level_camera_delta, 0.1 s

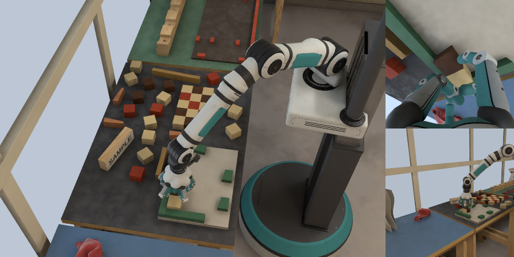R -74 1395 901, -10 100 2, -16 0 -99, 39, tips 0 28 100, 37 -13 146, 16 22 109, -16 22 109, -38 -12 147. Base. Camera 1467, -1 76 66, 100 1 0

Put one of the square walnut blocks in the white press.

R499480509499496494499i501500501m500500500r500500500l500500500 B500500500
